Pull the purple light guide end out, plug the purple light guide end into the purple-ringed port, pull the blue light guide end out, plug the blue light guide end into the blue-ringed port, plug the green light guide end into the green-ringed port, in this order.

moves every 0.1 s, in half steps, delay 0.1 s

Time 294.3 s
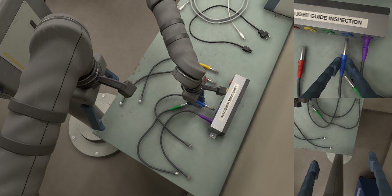C570 R464626296500600500479500402124e430585223 L540698319528596495450510414011e489617396

L509498494
L512498491
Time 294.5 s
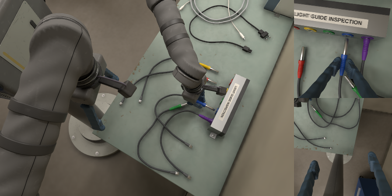C570 R464626296500600500479500402124e430585223 L541698318528596495450510414011e489617396

L512498491
L511500493
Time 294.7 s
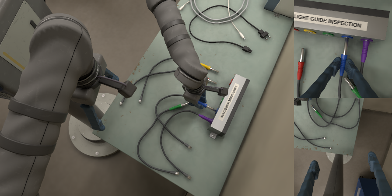C570 R464626296500600500479500402124e430585223 L542698318528596495450510414011e489618395

L505500497
hold
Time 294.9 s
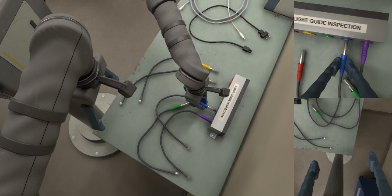C570 R464626296500600500479500402124e430585223 L543698317528596495450510414011e488618394

hold
hold
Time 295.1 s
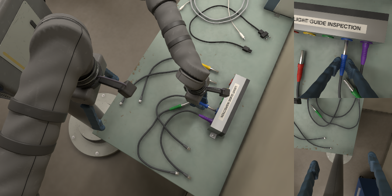C570 R464626296500600500479500402124e430585223 L543698317528596495450510414011e488618394

L507500496
L515500492
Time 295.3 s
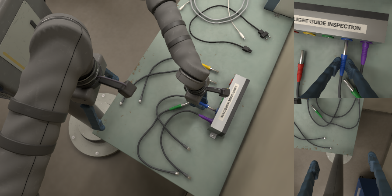C570 R464626296500600500479500402124e430585223 L543698317528596495450510414011e488618394

L523500486
L527500483
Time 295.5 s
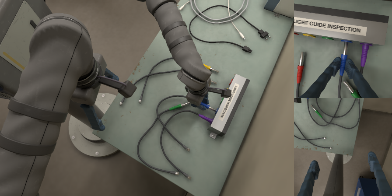C570 R464626296500600500479500402124e430585223 L545698316528596495450510414011e488618391

L529500483500500498500
L534500479
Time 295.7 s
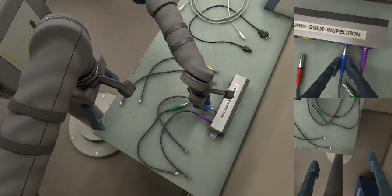C570 R464626296500600500479500402124e430585223 L546698315527596495450510414011e488619390

L533500482
L535500481
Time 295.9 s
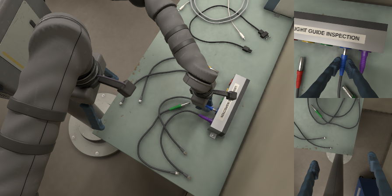C570 R464626296500600500479500402124e430585223 L548698314527596495450510414011e487619387

hold
L513502493
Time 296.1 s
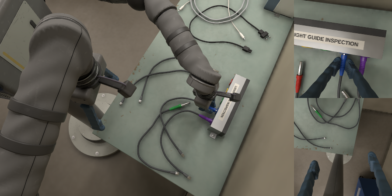C570 R464626296500600500479500402124e430585223 L551698313528596495450510414011e486619384

L503502497
L498502500
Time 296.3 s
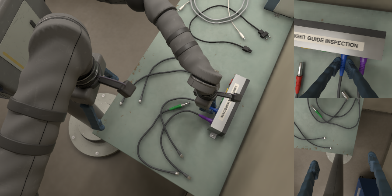C570 R464626296500600500479500402124e430585223 L551698313528596495450510414011e486620383

L496502501
hold
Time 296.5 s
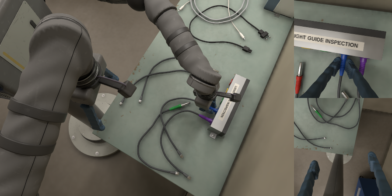C570 R464626296500600500479500402124e430585223 L551698313529596495450510414011e486619384

hold
hold
L496502501500500502516
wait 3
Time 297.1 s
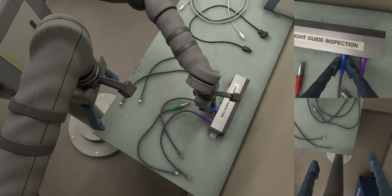C570 R464626296500600500479500402124e430585223 L551698313529596495450510414011e486619384

L496502501500500500500
hold
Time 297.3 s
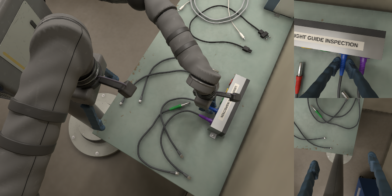C570 R464626296500600500479500402124e430585223 L550698313528596495450510414027e486619385

L500498500
L496488501
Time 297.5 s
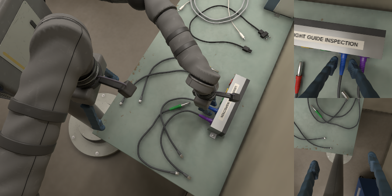C570 R464626296500600500479500402124e430585223 L550698313529596495450510414027e487619385

L492474502
L481460505500496500500
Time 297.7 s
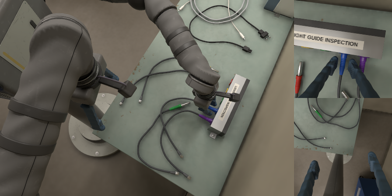C570 R464626296500600500479500402124e430585223 L550697313529596495450510414027e487619385

L470452505500492500500
L460464505498480499500e507476527
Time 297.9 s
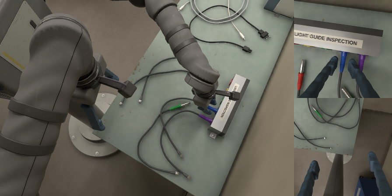C570 R464626296500600500479500402124e430585223 L549694313529596495451510414027e487617387

L454480505496470499497e506488525
L448496506493462498500
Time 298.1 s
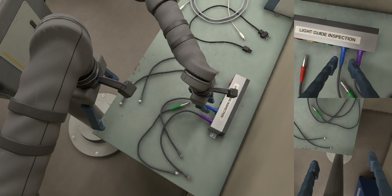C570 R464626296500600500479500402124e430585223 L546690313530595496455510411027e488614389

L444500505493458498496
L442504506495456497500
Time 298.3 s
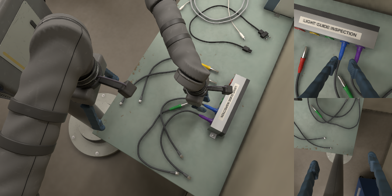C570 R464626296500600500479500402124e430585223 L540690314531595498468508406027e488613392

L442504506496456499500
L444504505495456497500
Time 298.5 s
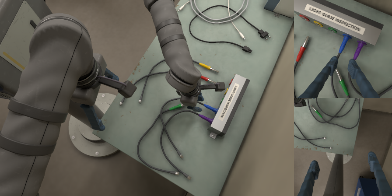C570 R464626296500600500479500402124e430585223 L536690314532595499478507403027e488613393

L442504506495456497500
L442504506495456497500
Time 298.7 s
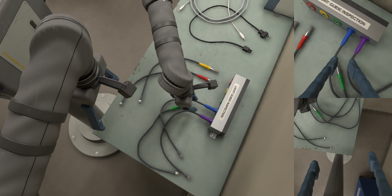C570 R464626296500600500479500402124e430585223 L531690315533594502491506401027e488613393

L442504506495456497496
L446504505493460498500
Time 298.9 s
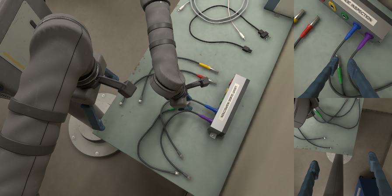C570 R464626296500600500479500402124e430585223 L526691315533594505504504400023e488612392

L450504504496464499500
L462504503496472499500
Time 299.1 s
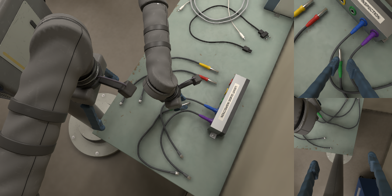C570 R464626296500600500479500402124e430585223 L521691316534594508517502401019e488612392

L474502502498480500500
L484502502
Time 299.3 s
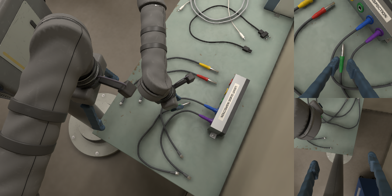C570 R464626296500600500479500402124e430585223 L517691316533594510526500404019e488612391

hold
L498500500
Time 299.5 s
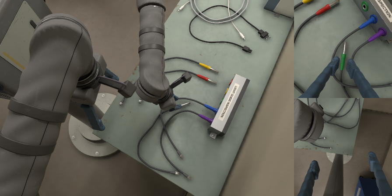C570 R464626296500600500479500402124e430585223 L516691316533594510531500405019e488613391

hold
hold
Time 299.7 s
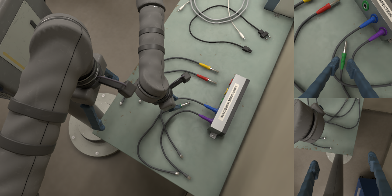C570 R464626296500600500479500402124e430585223 L515691316533594511531500405019e488612391

L500508500e500512500
L500518500
L502532500
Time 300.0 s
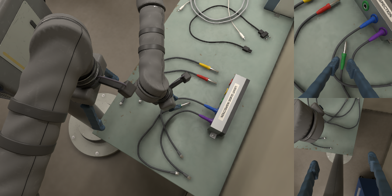C570 R464626296500600500479500402124e430585223 L515691316533594511531500405019e488613391

L504542499
L501544498
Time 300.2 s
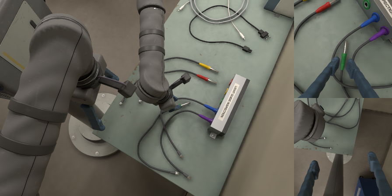C570 R464626296500600500479500402124e430585223 L516694316532594511531500405019e488615391

L501540496
L501532496
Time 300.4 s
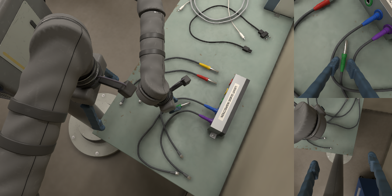C570 R464626296500600500479500402124e430585223 L516698316532594511531500405019e488617390

L501524498
L502514500
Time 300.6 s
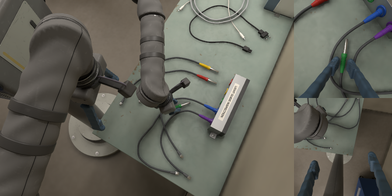C570 R464626296500600500479500402124e430585223 L516701316532594511531500405019e488619389

L500508500
hold
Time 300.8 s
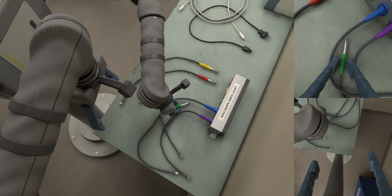C570 R464626296500600500479500402124e430585223 L516703316532594511531500405019e487620389

L498502500500500500481
hold
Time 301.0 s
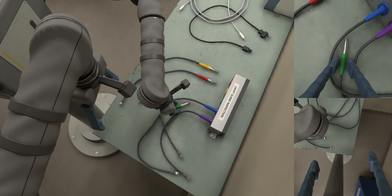C570 R464626296500600500479500402124e430585223 L516703316533594511531500405019e487620389

L500500500
hold
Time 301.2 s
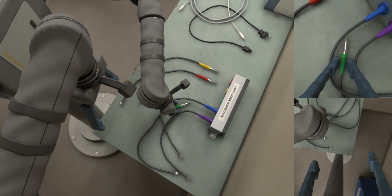C570 R464626296500600500479500402124e430585223 L516703316533594511531500405019e487621389

hold
hold
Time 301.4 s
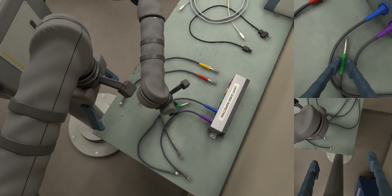C570 R464626296500600500479500402124e430585223 L516703316532594511531500405011e487621389

hold
hold
L500496500500508500500
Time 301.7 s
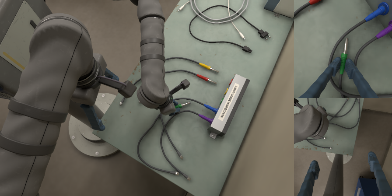C570 R464626296500600500479500402124e430585223 L516703316532594511531500405011e487621389

L500494500500518500500
L500490500500528500500
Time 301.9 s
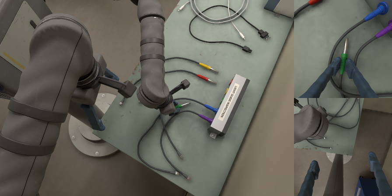C570 R464626296500600500479500402124e430585223 L516703316533594510528500404011e487620390

L500484500500534500500
L500462500500526500500e505480528
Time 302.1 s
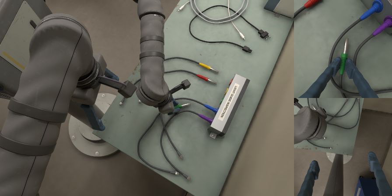C570 R464626296500600500479500402124e430585223 L516702316534594507520500402011e488620391

L502442501500516500500
L516440508500516500500
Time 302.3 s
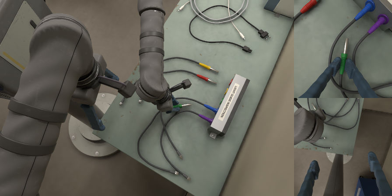C570 R464626296500600500479500402124e430585223 L516699316534594504512500401011e488618394

L533452517500524500500
L550472529500532502500
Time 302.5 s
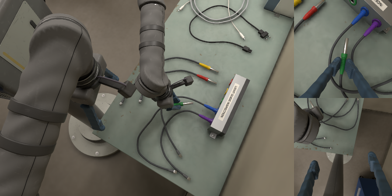C570 R464626295500600500479500402124e430585223 L517693316534594503507500400011e489615395

L562488534500540502500
L567496537500542502500
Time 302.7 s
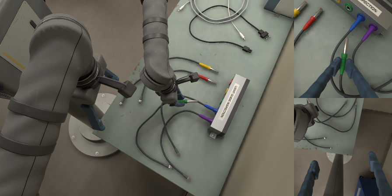C570 R464626296500600500479500402124e430585223 L522691319534594499497500400011e489613399

L569498537500544500500
L567500537500544500500
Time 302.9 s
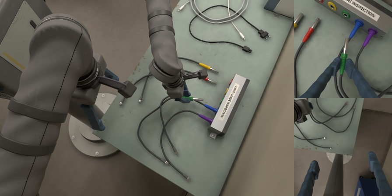C570 R464626296500600500479500402124e430585223 L528691322533594495484501401011e489613404

L567500537498544500500
L562502534499544502500
